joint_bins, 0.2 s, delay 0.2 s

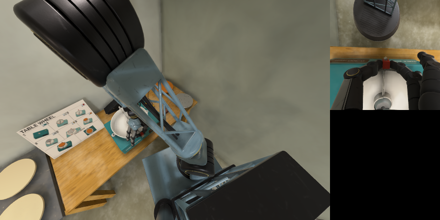R joints -55 27 -32 137 33 37 -114, 381 195 880, -23 0 -97, -32 94 7, 11, tips 0 -16 173, 30 95 176, 0 18 176, -30 99 175. Torso joints 485. Camera 5 173 1627, 54 -23 -81, -40 -92 0

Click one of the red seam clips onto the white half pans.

126 125 126 129 125 130 131 0 128 128 128 128 128 128 128 128 128 128 128 128 128
